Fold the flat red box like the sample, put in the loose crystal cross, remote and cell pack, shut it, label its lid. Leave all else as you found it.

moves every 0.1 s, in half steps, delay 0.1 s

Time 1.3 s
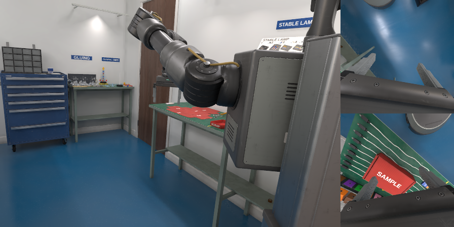C512 R709556460500600500400500507110e726453409 L497544522500600500400500507110e472463467

hold
B502500502
B506500508
B512500517
B518500526
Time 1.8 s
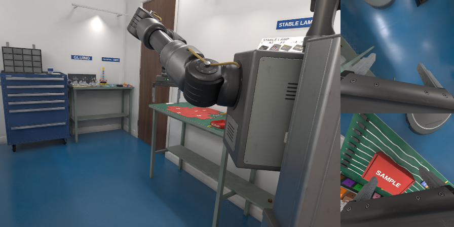C512 R709556462500600500400500505110e726453411 L495544522500600500400500505110e471463467

R498500505 L497504503 B525501535
B531501543
B536502550
R497500503 L497502501 B541502555
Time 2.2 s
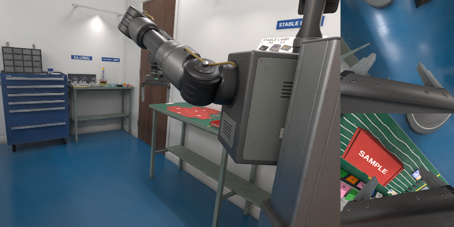C512 R699556486500600500400500495110e722453434 L480544523500600500400500495110e463463465

B546503564
B550503569
B554504575
L496502500 B557504577
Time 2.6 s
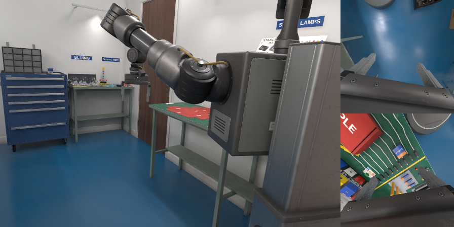C512 R676556524500600500403500477110e709453476 L455544520500600500403500477110e449463460

R497500501 B560505582
B561505584
B563505587
B563505586
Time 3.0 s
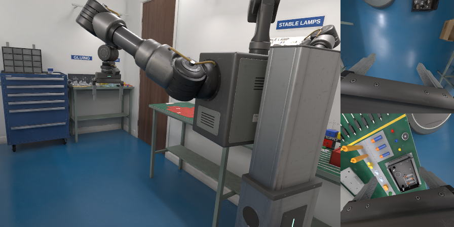C512 R642557562500600500410500457110e681453526 L427544511500600500410500457110e432463451

B564505587
B563506587
B563506586
B560505582
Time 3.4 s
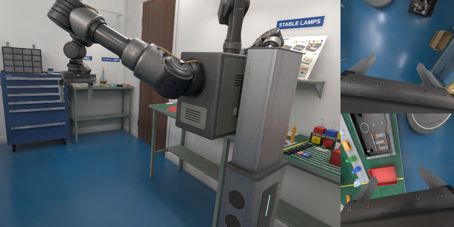C512 R585557600500600500425500433110e639453572 L392544491500600500425500433110e416463437

B558505577
B554504574
B551504570
B548504564
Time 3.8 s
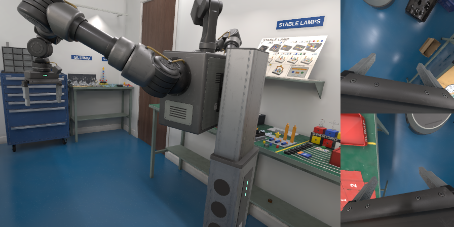C512 R540557617500600500440500420110e591453603 L372545472500600500440500420110e405463420

R501498498 B542503558
B538503551
L502498501 B533502543
B527502535
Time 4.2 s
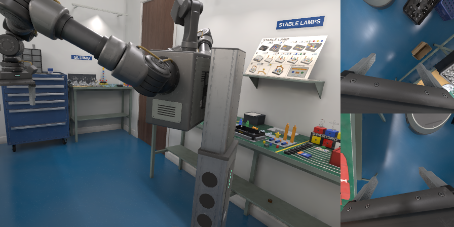C512 R494556623500600500457500410110e551453619 L357545449500600500457500410110e400463406

R504500500 B521502526
B515501519
B509501510
R506498501 L504498502
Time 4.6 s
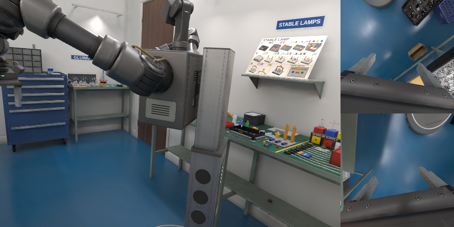C512 R476556624500600500463500407110e530453624 L351545440500600500463500407110e397463400

B504501498
B510501492
B517501484
B524501474
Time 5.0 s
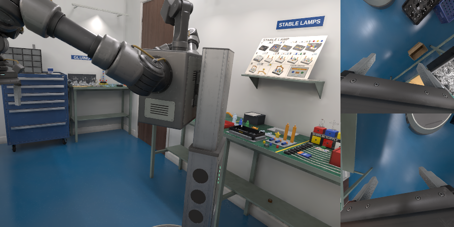C512 R476556625500600500463500407110e528453625 L351544442499600500463500407110e395463401

L493504506 B530500466
B536499457
R503502503 B542498449
L501498503 B548498444
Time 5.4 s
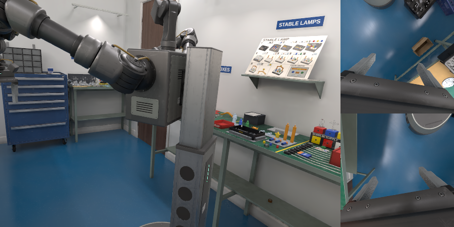C512 R474556633500600500456500410110e527453629 L335544461500600500456500410110e380463414

B553497440
R497500501 L497502503 B558496436
B562495432
B566494430
